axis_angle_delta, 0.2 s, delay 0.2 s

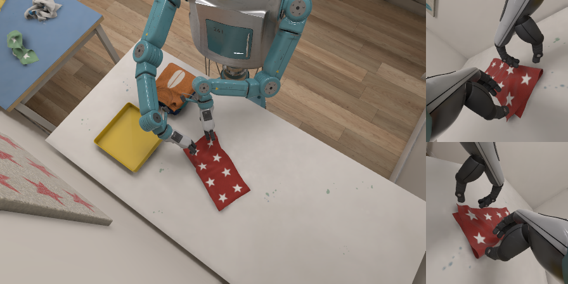R 600 -44 69, 1 8 -100, 17 98 8, 35, tips 15 23 124, 21 72 125, 4 72 125. L 507 22 73, 7 4 -100, -84 -54 -8, 38, tips 15 -21 124, 21 -73 126, 4 -73 125. Base. Camera 919 236 1196, -31 -15 -94, -32 95 -5

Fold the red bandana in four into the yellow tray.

right position: -0.2 0.6 -2.7; rotation: -0.45 0.02 0.89 4.5; gripper: 3.3; thumb: 0.0 0.0 0.0; index: 0.0 -0.2 0.0; middle: 0.0 -0.2 0.0
left position: 0.1 0.3 -2.7; rotation: -0.10 0.15 0.98 6.4; gripper: 3.1; thumb: 0.0 -0.4 -0.1; index: 0.0 0.4 -0.1; middle: 0.0 0.3 -0.1
base: 0.0 0.0 0.0
